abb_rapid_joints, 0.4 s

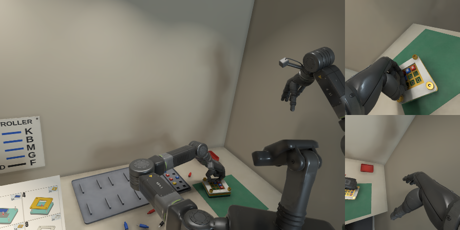R joints 148 8 -78 42 -94 106 -145, 545 -85 1294, 0 0 -100, 100 -1 0, 96, tips 15 -12 123, 21 106 124, 4 106 125, -13 107 122, -28 104 102. L joints 95 45 -83 91 101 -56 -23, 574 130 833, 1 -6 -100, -44 90 -6, 0, tips 18 -38 105, 19 -53 107, 7 -45 64, -10 -42 57, -22 -41 52. Torso joints 162. Base. Camera -459 280 1599, 92 8 -39, 14 -99 10
T_ROB_R: MoveAbsJ [147.9,8.0,-77.6,42.1,-94.0,106.2,-145.2], vmax, fine, tool0;
T_ROB_R: g_MoveTo 96.0;
T_ROB_R: Set_thumb [14.9,-12.0,123.1];
T_ROB_R: Set_index [21.1,105.6,124.2];
T_ROB_R: Set_middle [3.9,106.3,125.3];
T_ROB_R: Set_ring [-12.5,106.7,121.6];
T_ROB_R: Set_little [-28.1,104.4,102.2];
T_ROB_L: MoveAbsJ [95.2,45.1,-82.6,90.8,101.0,-55.6,-23.1], vmax, fine, tool0;
T_ROB_L: g_MoveTo 0.0;
T_ROB_L: Set_thumb [17.7,-38.3,105.3];
T_ROB_L: Set_index [19.0,-52.9,107.3];
T_ROB_L: Set_middle [6.6,-44.6,64.4];
T_ROB_L: Set_ring [-10.4,-42.2,57.1];
T_ROB_L: Set_little [-21.7,-41.5,52.1];
Set_torso [162.5];
Set_base [0.0,0.0,0.0];

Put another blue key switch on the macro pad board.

T_ROB_L: Set_thumb [17.7,-40.3,105.3];
T_ROB_L: Set_index [19.3,-50.3,105.9];
T_ROB_L: Set_ring [-10.6,-42.4,56.9];
T_ROB_L: Set_little [-21.3,-41.4,52.5];
Set_base [0.1,0.0,0.0];
